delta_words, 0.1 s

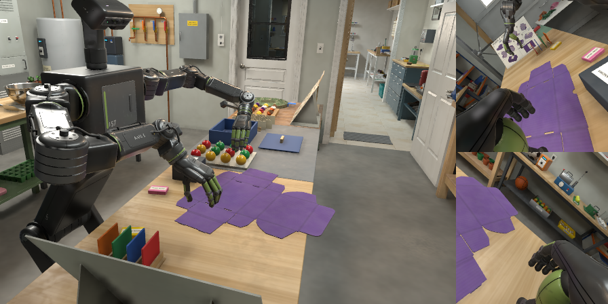R -62 464 879, 4 100 3, 99 -4 -16, 53, tips 15 13 124, 21 81 125, 4 81 125, -12 81 121, -28 86 110. L 49 478 1386, -5 98 -18, 19 18 97, 57, tips 15 -11 125, 21 -83 125, 4 -83 125, -12 -83 122, -26 -82 111. Base. Camera 617, 1 34 94, 100 -3 0

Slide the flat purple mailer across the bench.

R left 17 down 22 away 57 tipaway 1 ccw 7 tipright 2 open 1t500500500i500501500m500500500r500500500 L right 1 down 19 away 1 open 1t500500500i500500500m500500500r500500500l499497498 B500500500
